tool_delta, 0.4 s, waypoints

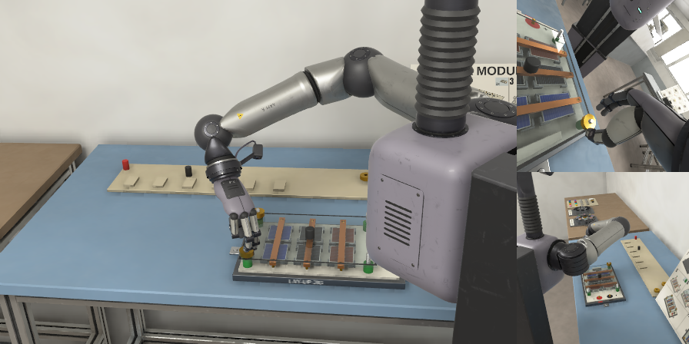R -53 617 958, 1 100 -3, 37 -3 -93, 34, tips 12 16 104, 20 62 105, 5 62 105, -8 34 55. Base. Camera 694, -2 45 89, 100 5 0

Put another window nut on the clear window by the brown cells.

R500502472500500500501t500500500i500501500m500500500r500500499 B500500500
